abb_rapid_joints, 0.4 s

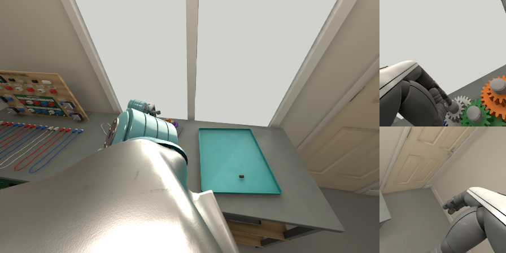R joints 120 26 -61 98 80 -114 66, 459 -110 506, 0 0 -100, 100 0 0, 96, tips 15 -12 123, 21 106 124, 4 106 125. L joints -32 23 77 99 33 -56 22, 89 762 88, 14 19 -97, -22 -95 -22, 0, tips 21 -45 80, 17 -49 125, 6 -43 74. Torso joints 315. Base. Head 71 42. Camera 93 80 578, 24 71 -66, 95 -32 0
T_ROB_R: MoveAbsJ [120.2,26.1,-61.3,97.7,80.0,-113.6,66.4], vmax, fine, tool0;
T_ROB_R: g_MoveTo 96.0;
T_ROB_R: Set_thumb [15.0,-12.0,123.1];
T_ROB_R: Set_index [21.2,105.6,124.3];
T_ROB_R: Set_middle [4.0,106.3,125.3];
T_ROB_L: MoveAbsJ [-32.2,22.8,76.7,99.0,33.2,-56.3,21.7], vmax, fine, tool0;
T_ROB_L: g_MoveTo 0.0;
T_ROB_L: Set_thumb [21.3,-44.5,80.0];
T_ROB_L: Set_index [16.9,-49.5,125.1];
T_ROB_L: Set_middle [5.8,-43.2,74.2];
Set_torso [314.8];
Set_base [0.0,0.0,0.0];
Set_head [71.2,41.6];

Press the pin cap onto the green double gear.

T_ROB_R: MoveAbsJ [120.1,26.1,-61.3,97.8,80.0,-113.6,66.5], vmax, fine, tool0;
T_ROB_L: MoveAbsJ [-32.0,18.7,76.0,110.1,29.5,-62.3,26.3], vmax, fine, tool0;
T_ROB_L: Set_thumb [21.8,-44.4,80.6];
T_ROB_L: Set_index [16.9,-48.3,125.0];
T_ROB_L: Set_middle [5.8,-43.2,74.1];
Set_base [0.0,-0.2,0.0];
